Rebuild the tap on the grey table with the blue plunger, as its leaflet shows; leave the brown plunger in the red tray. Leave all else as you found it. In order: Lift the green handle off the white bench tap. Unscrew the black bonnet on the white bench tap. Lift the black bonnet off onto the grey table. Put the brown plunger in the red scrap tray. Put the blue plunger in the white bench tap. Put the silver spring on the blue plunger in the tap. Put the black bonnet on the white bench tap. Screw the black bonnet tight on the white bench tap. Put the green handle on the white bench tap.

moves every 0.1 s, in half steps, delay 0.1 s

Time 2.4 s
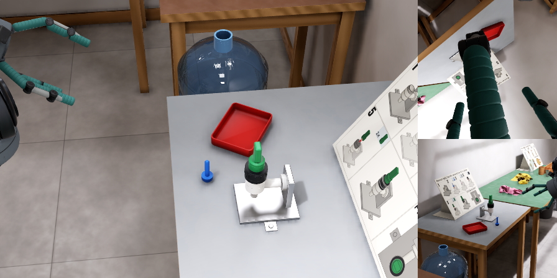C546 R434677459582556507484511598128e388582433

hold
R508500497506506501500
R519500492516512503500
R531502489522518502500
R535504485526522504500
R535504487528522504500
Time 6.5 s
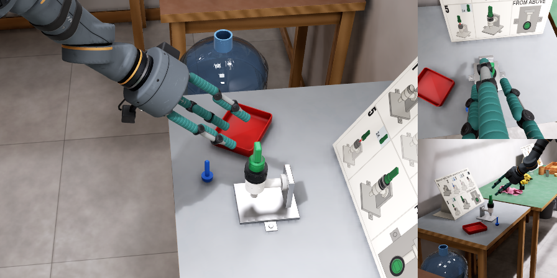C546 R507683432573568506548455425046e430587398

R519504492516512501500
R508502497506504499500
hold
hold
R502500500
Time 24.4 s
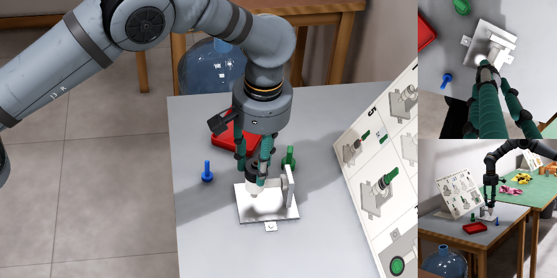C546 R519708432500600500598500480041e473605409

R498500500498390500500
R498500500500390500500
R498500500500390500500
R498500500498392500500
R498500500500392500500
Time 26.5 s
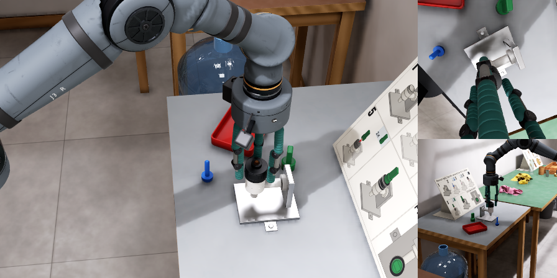C546 R519708432500600500596500527052e473605410

R500498500500608500500
R500498500500608498500
R502500500500608498500e498500498
R500500502502608500500
R500500500502608500500
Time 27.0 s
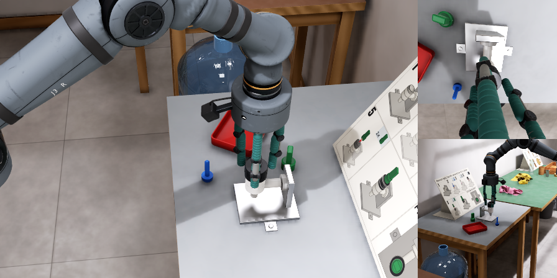C546 R519708432500600499573499432052e473604410

R500500500500608500500
R500500500500610500500
R500500500500608500500
R500500498500608500500
R500500500500608500500
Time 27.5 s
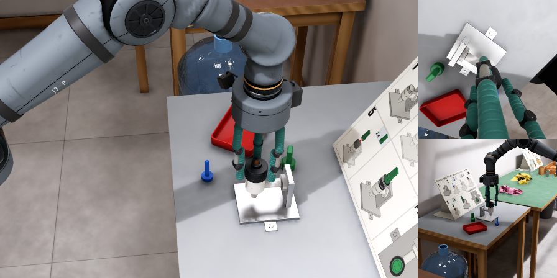C546 R519708432500600500480500402052e473603411

R500500502500608498500
R500500500500608498500
R500500500500608500500
R500500498500608500500e500500498
R500500500500608500500
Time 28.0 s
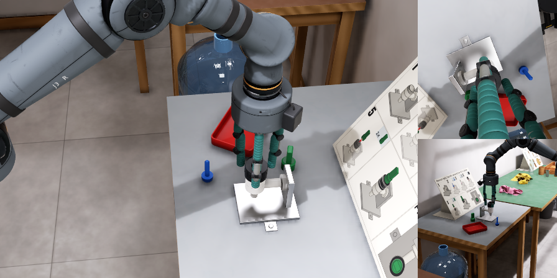C546 R519708432500600500406500467052e474602412

R500500500500608498500
R500500500500608498500
R500500502500602500484
R500500500500568500500
R500500500500530500500
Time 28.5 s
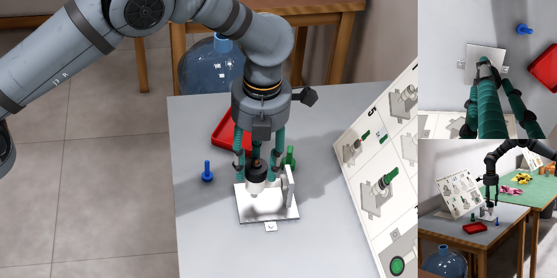C546 R519708432500600500421500561051e474601413

hold
R500500500500492500500
R500500500500454500500
R500500500500412500492
R500500500500392500500
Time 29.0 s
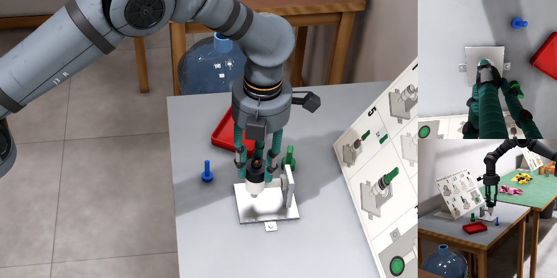C546 R519708432500600500421500561041e474602413

R500500500500392500500
R500500500500392500500
R500500500500390500500
R500500500500390500500
R500500500500390500500
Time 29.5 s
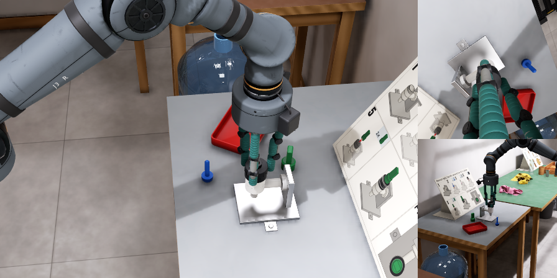C546 R519708432500600500407500464041e473602412

R500500500500392500500
R500500500498392500500
R500500500498390500500
R500500500500390500500e497506492
R500500500500390500500
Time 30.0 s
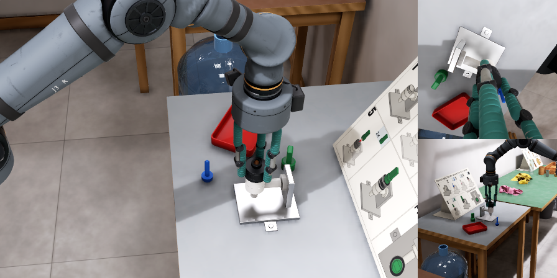C546 R519708432500600500482500402041e473603411

R500500500500390500500
R500500500500390500500
R500500500500390498500
R500500500500390498500
R500500500500390500500
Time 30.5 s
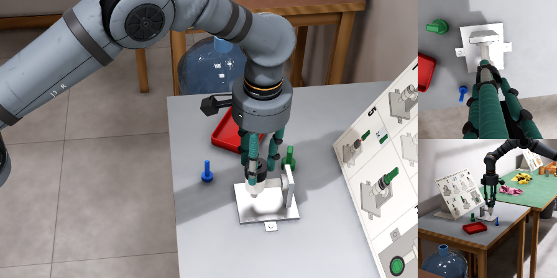C546 R519708432500600500576500434041e473604410

R500500500498390500500
R500500500500392498500
R500500500500392500500
R500500500498390500500
R500500500500390500500
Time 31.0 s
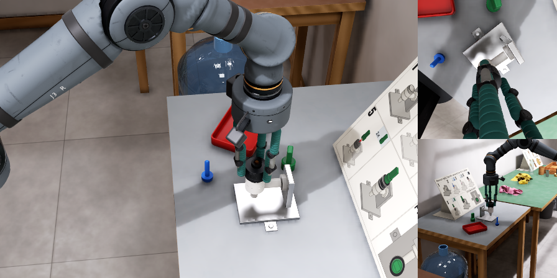C546 R519708432500600500595500531041e473604409

R500500500500390500500
R500500500500390498500
R500500500500398500500
R500500500498438500500
R500500500500476498500
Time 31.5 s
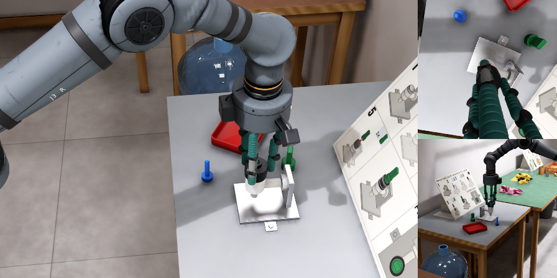C546 R519708432500600500525500597041e473605409

hold
hold
R500500500500502500511
R500500500500510500500
R500500500500548498500e498502498
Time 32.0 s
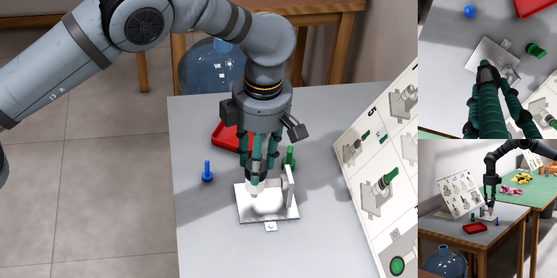C546 R519708432500600500515500599041e473605409

R500500502500588498500
R500498500500606500500
R500500500500608500500
R500500500500608500500
R500500500500608500500
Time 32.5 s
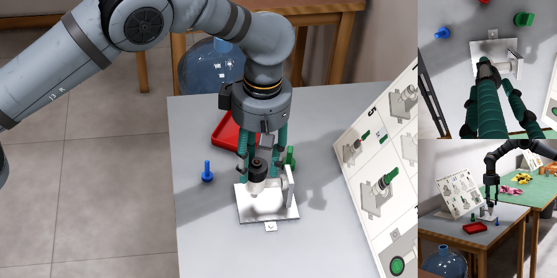C546 R519708432500600500578500563052e473605409

R500500500500608500500
R500500500502610500500
R500500500502608500500e497498494
R500500500500608500500
R500500500500608500500
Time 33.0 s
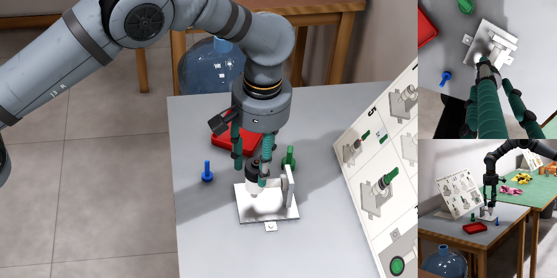C546 R519708432500600500594500466052e473604410

R500500502500608500500
R500500500500608500500
R500500498500610500500
R500500500500608498500
R500500500500608498500
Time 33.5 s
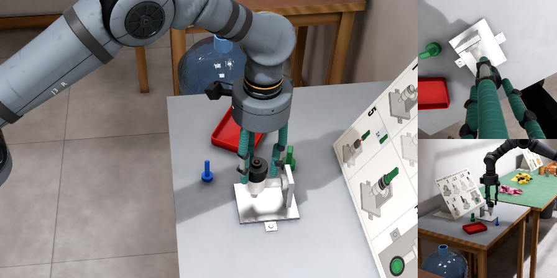C546 R519708432500600500520500402052e473603411

R500500500500608500500
R500500500502610500500e502502498
R500500500500608500500
R500500498500608500500
R500500502500608498500
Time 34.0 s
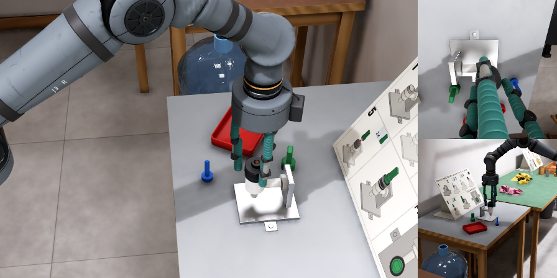C546 R519708432500600500427500432052e473603411

R500500502500608498500
R500498500500608500500
R500500498500610500500
R500500500500608500500
R500500500500602500484
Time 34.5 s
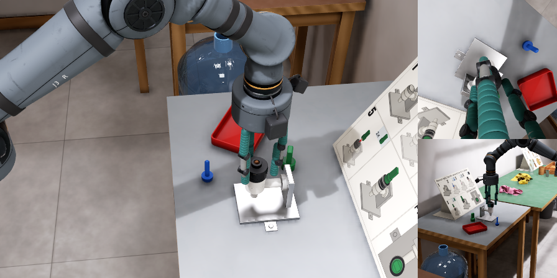C546 R519708432500600500404500527052e473602412

R500500500500568500500
R500500500500530500500
hold
R500500500500498500500
R500498500500484500500
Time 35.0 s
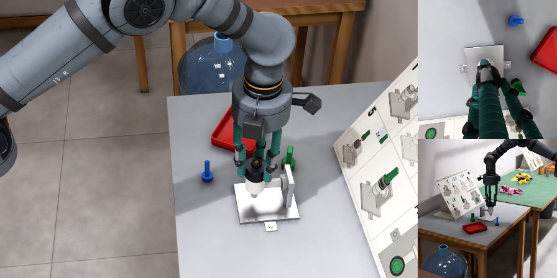C546 R519708432500600500431500572042e473601413

R500494500500468500492
R500494500500436498500
R500494500500408498500
R500494500500396500500
R500494500500394500500
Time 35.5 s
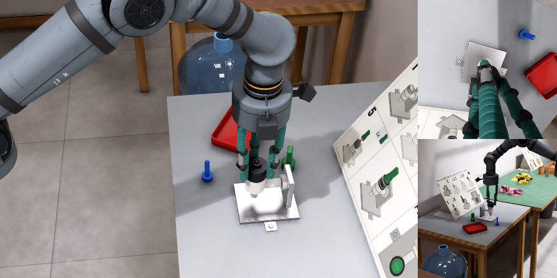C546 R519708432500600500406500534041e473601412

R500494500500394498500e497502492
R500494500500392498500
R500494500500392500500
R500494500500392500500
R500494500500394498500
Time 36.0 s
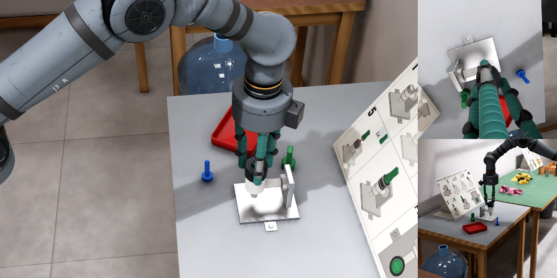C546 R519708432500600500421500439041e473603411

R500494500500394500500
R500494500500394500500
R498494500500392498500
R500494500500392500500
R500494500500394500500
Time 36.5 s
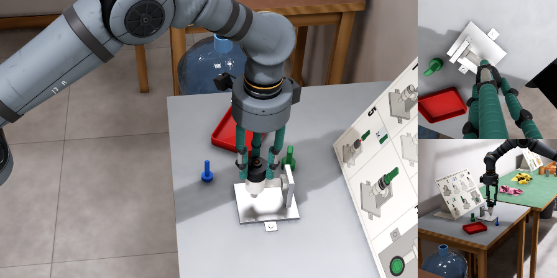C546 R519708432500600500509500400041e473603410

R498494500500392500500
R498494500500392500500
R498494500500392500500
R500494500500392500500
R500494500500394500500
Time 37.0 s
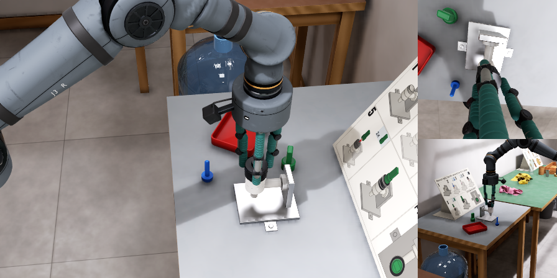C546 R519707432500600500589500455041e473603410

R500494500500394500500e497504494
R500494500500392500500
R500494500500392500500
R500494500500394500500
R500494500500394500500
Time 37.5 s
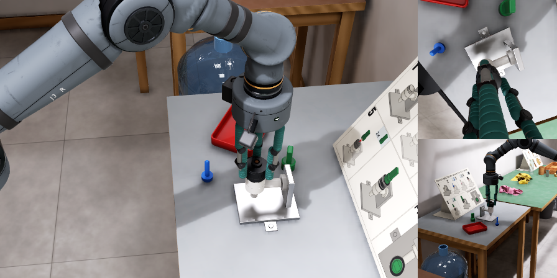C546 R519707432500600500586500551041e473604409

R500494500500392498500
R498498500500400498500
R498502500498438500500
hold
R500502500500496500500
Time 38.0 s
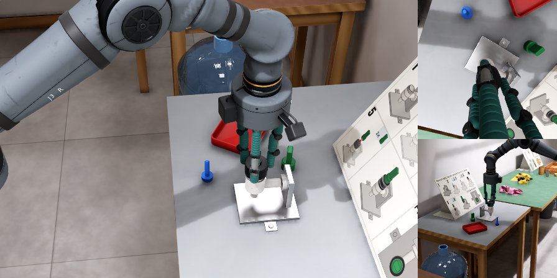C546 R519706432500600500516500599041e472604409

hold
hold
R500480500500510500500
R500460500500518500500
R496444496500526502500
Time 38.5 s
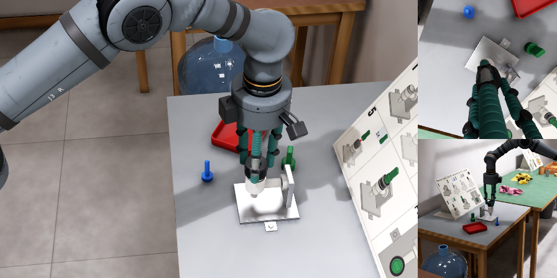C546 R519705432501600500517500598041e472603409

R489440493500532502500
R472456480500534500500
R453478468498536500500
R442492457500538502500
R440502455500538502500e464472459
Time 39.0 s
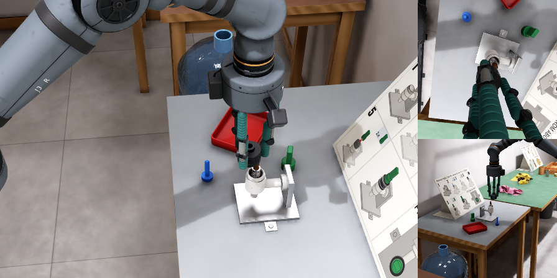C546 R513693428501600500545500589041e465593404

R444514459500538502500e471480464
R453526466500538502500
R466548477500536502500
R475572484500536502500
R487594491500536502500
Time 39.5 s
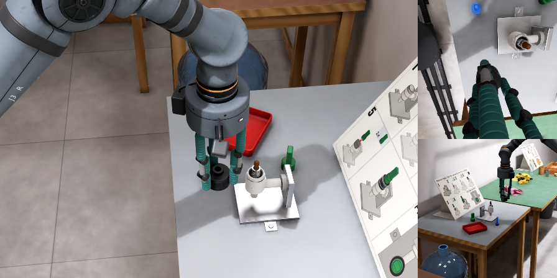C546 R500699418501600500574500568041e459588397

R496604496500536500500
R502598500500534498500
R502584502502530498500
R500558500502520498500
R500534498500510498500
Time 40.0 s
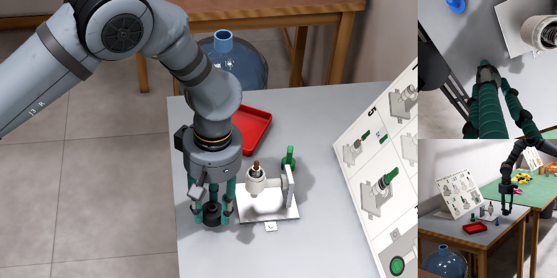C546 R498725417499600500591501541041e468603401

R500520500
R502516502
hold
hold
R500504500500500500513
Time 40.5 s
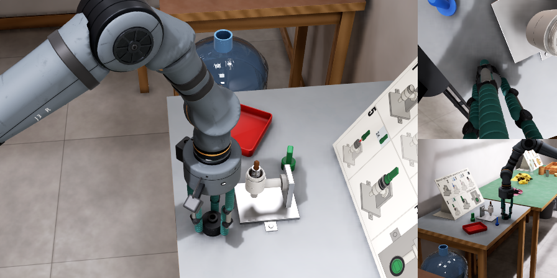C546 R498730417500600500593500537041e470607402

hold
hold
R500502500
hold
hold
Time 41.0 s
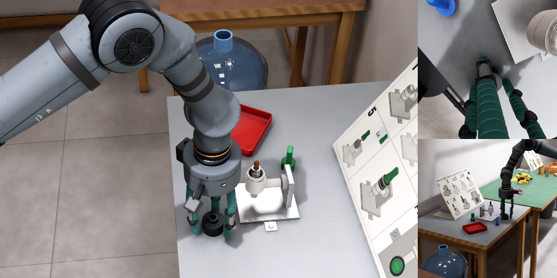C546 R498731417500600500593500537054e470607402

hold
hold
R500480500
R500460500500502500500
R500442498500512500500
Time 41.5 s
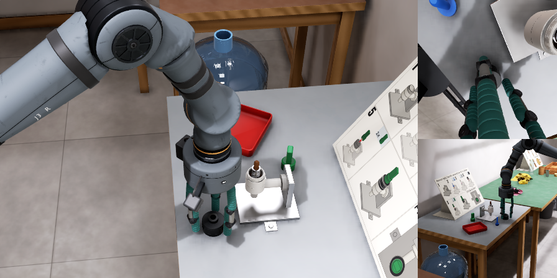C546 R498728417500600500593500536054e469606402

R498432498500522500500
R500426500500530502500
R500426500500536502500
R500428502500538500500
R502430502500538500476
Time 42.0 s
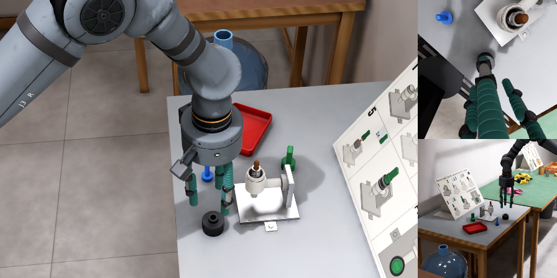C546 R498709417501600500599499512054e463593398

R509438507500538502500
R519450512500538502500
R532468523498538502500
R545482532498536500500
R554494540500536500500
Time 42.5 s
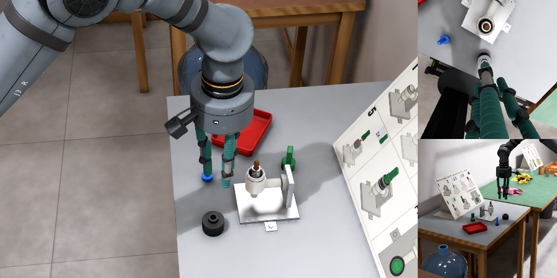C546 R503696420500600500597500476030e460587398

R558500541500538500500
R558504539500538500500
R551510538500534498500
R534524525500522498500
R517536513
